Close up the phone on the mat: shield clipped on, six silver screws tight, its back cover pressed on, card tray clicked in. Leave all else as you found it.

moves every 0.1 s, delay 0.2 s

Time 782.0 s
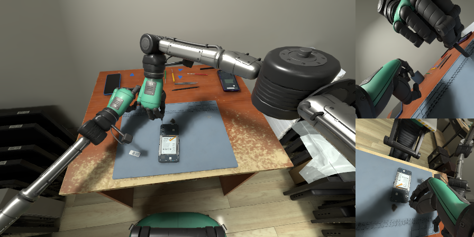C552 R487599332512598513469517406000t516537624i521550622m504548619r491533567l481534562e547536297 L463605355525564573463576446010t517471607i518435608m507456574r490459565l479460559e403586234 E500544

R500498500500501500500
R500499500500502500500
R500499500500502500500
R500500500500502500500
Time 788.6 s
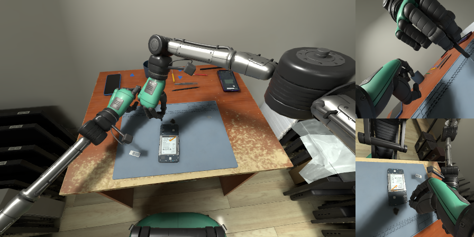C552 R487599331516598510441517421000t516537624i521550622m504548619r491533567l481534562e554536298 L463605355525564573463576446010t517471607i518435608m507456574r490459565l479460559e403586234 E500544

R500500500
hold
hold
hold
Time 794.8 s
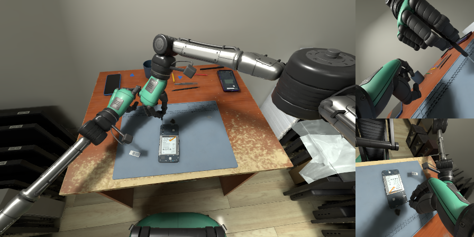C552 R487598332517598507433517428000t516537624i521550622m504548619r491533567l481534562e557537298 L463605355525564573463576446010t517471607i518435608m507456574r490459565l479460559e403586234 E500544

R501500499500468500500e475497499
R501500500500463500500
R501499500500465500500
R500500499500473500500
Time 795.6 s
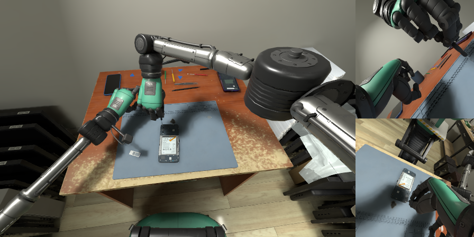C552 R487598332509598515487517402000t516537624i521550622m504548619r491533567l481534562e544536297 L463605355525564573463576446010t517471607i518435608m507456574r490459565l479460559e403586234 E500544

hold
R500500500
hold
hold
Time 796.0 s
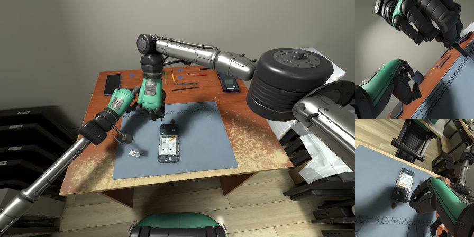C552 R487599332510598515481517403000t516537624i521550622m504548619r491533567l481534562e545536297 L463605355525564573463576446010t517471607i518435608m507456574r490459565l479460559e403586234 E500544

hold
hold
R500501500
hold
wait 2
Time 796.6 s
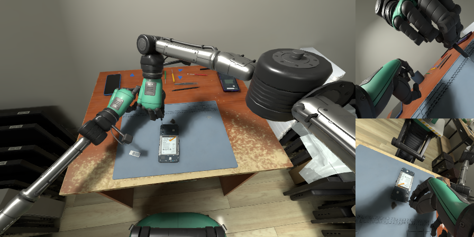C552 R487599332510598515481517403000t516537624i521550622m504548619r491533567l481534562e545537297 L463605355525564573463576446010t517471607i518435608m507456574r490459565l479460559e403586234 E500544

hold
R500499499
R500499499500501500500
R500499500500502500500
R500499500500503500500
hold
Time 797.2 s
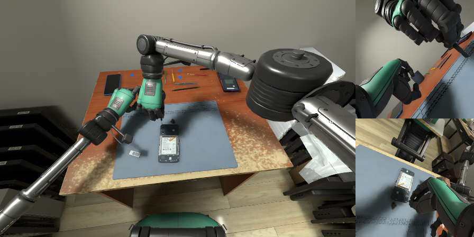C552 R487599332510598515479517404000t516537624i521550622m504548619r491533567l481534562e545536297 L463605355525564573463576446010t517471607i518435608m507456574r490459565l479460559e403586234 E500544

R500500500500502500500
hold
hold
hold
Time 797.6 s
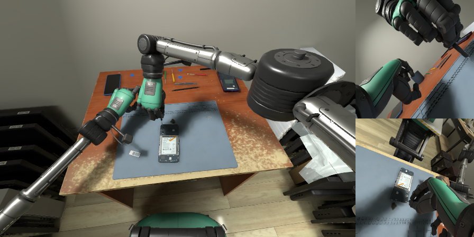C552 R487599332511598514477517404000t516537624i521550622m504548619r491533567l481534562e545537297 L463605355525564573463576446010t517471607i518435608m507456574r490459565l479460559e403586234 E500544

R500499499500501500500
R500499499500503500500
R500499500500503500500
R501500500
hold
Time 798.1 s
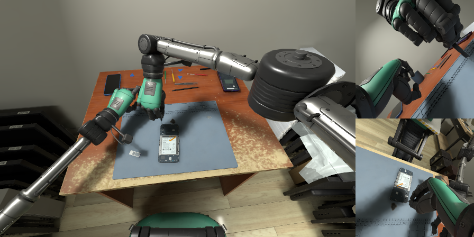C552 R487599332511598514474517405000t516537624i521550622m504548619r491533567l481534562e546537297 L463605355525564573463576446010t517471607i518435608m507456574r490459565l479460559e403586234 E500544

hold
hold
R500500500500502500500e501496501
R500500500500504500500
R500499500
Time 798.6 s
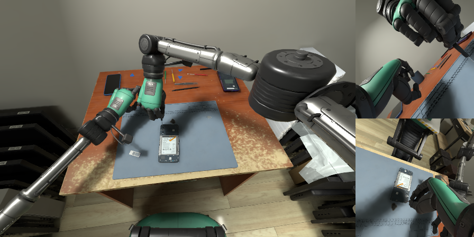C552 R487599332512598514472517405000t516537624i521550622m504548619r491533567l481534562e546536297 L463605355525564573463576446010t517471607i518435608m507456574r490459565l479460559e403586234 E500544

hold
hold
hold
R500500500500502500500
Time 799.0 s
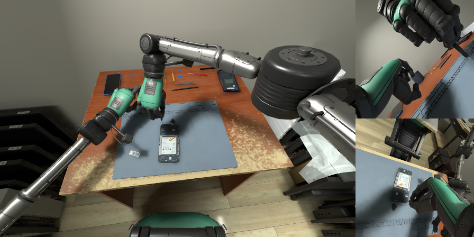C552 R487599332512598514470517406000t516537624i521550622m504548619r491533567l481534562e547536297 L463605355525564573463576446010t517471607i518435608m507456574r490459565l479460559e403586234 E500544

R500500500500504500500
hold
hold
hold
R500500500
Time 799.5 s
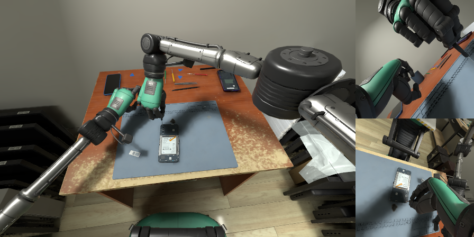C552 R487599332512598513467517407000t516537624i521550622m504548619r491533567l481534562e548536297 L463605355525564573463576446010t517471607i518435608m507456574r490459565l479460559e403586234 E500544

hold
R500501500
hold
hold
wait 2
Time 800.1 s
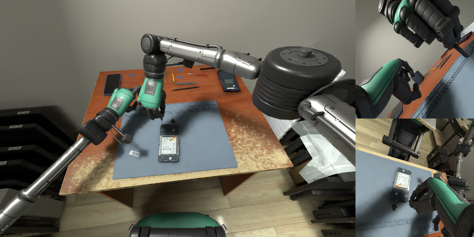C552 R487599332512598513467517407000t516537624i521550622m504548619r491533567l481534562e548536297 L463605355525564573463576446010t517471607i518435608m507456574r490459565l479460559e403586234 E500544

hold
R500501500
R500501500500504500500
R500501500500508500500
R501501500500512500500
R501500500500515500500
R500500500500516500500
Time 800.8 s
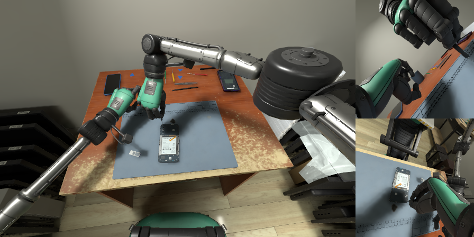C552 R487599332513598513461517410000t516537624i521550622m504548619r491533567l481534562e550536298 L463605355525564573463576446010t517471607i518435608m507456574r490459565l479460559e403586234 E500544

R500500500500516500500
R500500500500516500500
R500500500500517500500
R500500500500517500500e512498501
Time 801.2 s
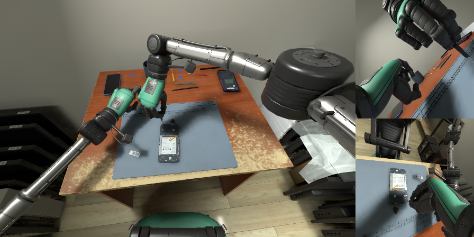C552 R487599332516598510442517420000t516537624i521550622m504548619r491533567l481534562e555537298 L463605355525564573463576446010t517471607i518435608m507456574r490459565l479460559e403586234 E500544

R500500500500516500500
R500500501500516500500
R499501500500515500500
R500500500500513500500
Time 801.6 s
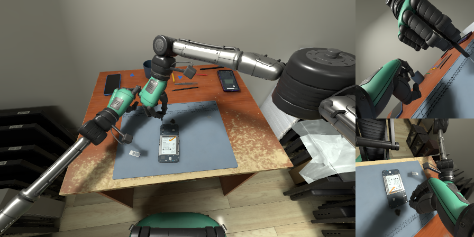C552 R487599332518598506426517435000t516537624i521550622m504548619r491533567l481534562e560537298 L463605355525564573463576446010t517471607i518435608m507456574r490459565l479460559e403586234 E500544

R500500500500511500500
hold
hold
hold
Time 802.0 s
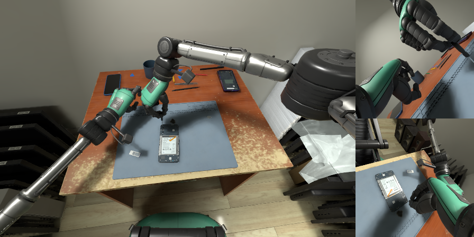C552 R487599332519598503415517450000t516537624i521550622m504548619r491533567l481534562e563537298 L463605355525564573463576446010t517471607i518435608m507456574r490459565l479460559e403586234 E500544

R499500500500504500500
R499500500500509500500
R500500500500514500500e511496499
R501500500500517500500
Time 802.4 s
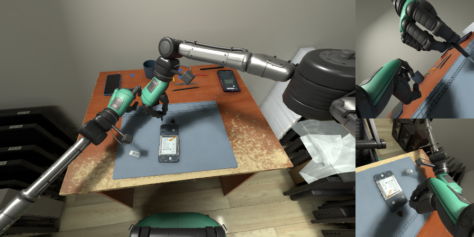C552 R487599332519598502414517453000t516537624i521550622m504548619r491533567l481534562e564537297 L463605355525564573463576446010t517471607i518435608m507456574r490459565l479460559e403586234 E500544

R500500500500518500500
R500500500500518500500
R500500500500518500500
R500500501500519500500
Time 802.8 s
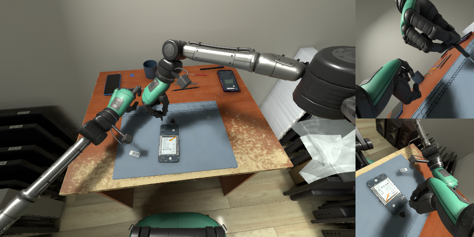C552 R487599331519598497405517474000t516537624i521550622m504548619r491533567l481534562e569535297 L463605355525564573463576446010t517471607i518435608m507456574r490459565l479460559e403586234 E500544

R500500501500519501500e510493499
R500500501500518501500
R500500500500518500500
R500500500500518500500
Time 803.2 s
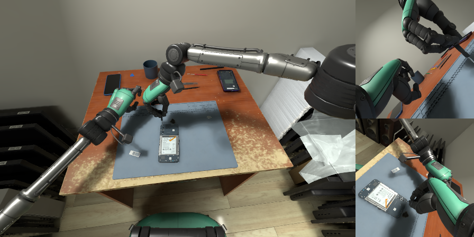C552 R487599332517598493401517500000t516537624i521550622m504548619r491533567l481534562e573533296 L463605356525564573463576446010t517471607i518435608m507456574r490459565l479460559e403586234 E500544

R500500500500518500500
R500500500500518500500
R500500501500519500500
R500500501500519500500e503489500
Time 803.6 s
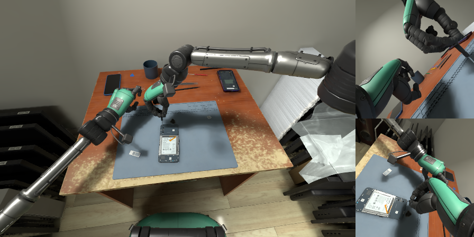C552 R487599331515598489404517524000t516537624i521550622m504548619r491533567l481534562e576531296 L463605356525564573463576446010t517471607i518435608m507456574r490459565l479460559e403586234 E500544

R500500500500518500500
R500500500500518500500
R500500501500518500500
R501500501500518500500
